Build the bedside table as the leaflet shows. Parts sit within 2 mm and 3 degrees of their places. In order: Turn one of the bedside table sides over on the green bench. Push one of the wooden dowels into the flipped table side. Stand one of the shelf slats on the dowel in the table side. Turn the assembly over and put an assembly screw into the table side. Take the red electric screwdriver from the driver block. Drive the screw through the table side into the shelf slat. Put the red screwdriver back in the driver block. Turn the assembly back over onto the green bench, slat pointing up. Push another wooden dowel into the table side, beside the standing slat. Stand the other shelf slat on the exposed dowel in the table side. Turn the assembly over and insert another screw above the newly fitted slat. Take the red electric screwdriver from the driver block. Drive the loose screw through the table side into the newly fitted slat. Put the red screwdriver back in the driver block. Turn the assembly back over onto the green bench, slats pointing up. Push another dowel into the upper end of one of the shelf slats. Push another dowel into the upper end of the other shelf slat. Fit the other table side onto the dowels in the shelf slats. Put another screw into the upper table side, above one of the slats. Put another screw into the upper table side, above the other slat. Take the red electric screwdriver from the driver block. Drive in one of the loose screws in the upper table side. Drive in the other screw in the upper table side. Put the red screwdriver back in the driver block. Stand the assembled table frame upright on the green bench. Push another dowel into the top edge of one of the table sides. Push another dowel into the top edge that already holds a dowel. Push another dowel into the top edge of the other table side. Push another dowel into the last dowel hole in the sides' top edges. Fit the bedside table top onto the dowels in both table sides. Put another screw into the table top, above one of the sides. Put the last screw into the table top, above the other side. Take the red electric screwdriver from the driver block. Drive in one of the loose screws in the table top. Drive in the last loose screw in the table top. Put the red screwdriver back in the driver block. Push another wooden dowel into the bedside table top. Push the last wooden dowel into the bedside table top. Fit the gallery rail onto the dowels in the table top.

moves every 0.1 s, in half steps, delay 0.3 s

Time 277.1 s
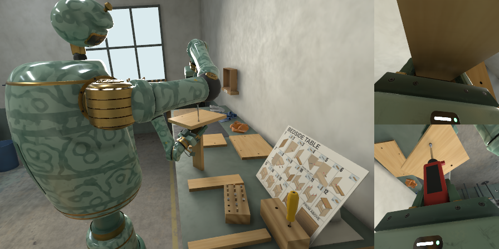C519 R509547512494587549401500488042e514529419 L513593518568452555436499577076e444558508

hold
R503516505
R503516505
R503518503
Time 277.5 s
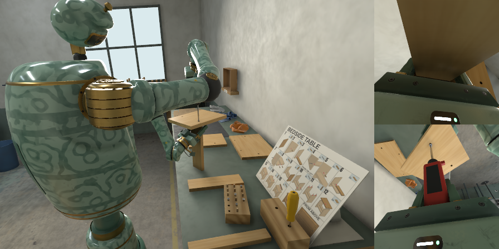C519 R509547511494587549401500488042e514529419 L513593518568452555437499577076e444558508

hold
hold
hold
hold
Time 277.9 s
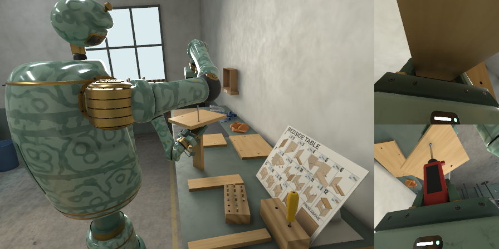C519 R509548511494587549401500488042e514530419 L513593518568452555437499577076e444558508

R503516505
hold
hold
hold
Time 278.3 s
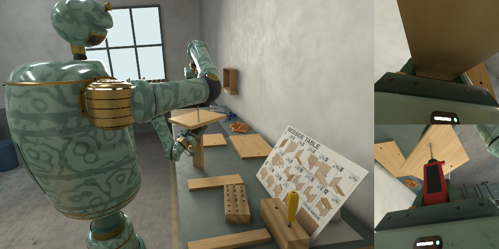C519 R509548511494587549401500488042e514530419 L513593518568452555437499578076e444558508

hold
R503514505
hold
hold
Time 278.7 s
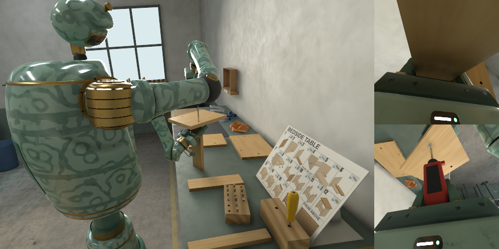C519 R509549511494587549401500487042e514530419 L513593518569452555437499578076e444558508

R503514505
hold
R505516504
R505516506
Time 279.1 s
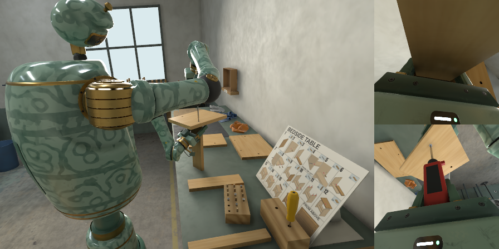C519 R509549511494587549401500487042e514530419 L513593518569452555437499578076e444558508

hold
hold
hold
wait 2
R502506501
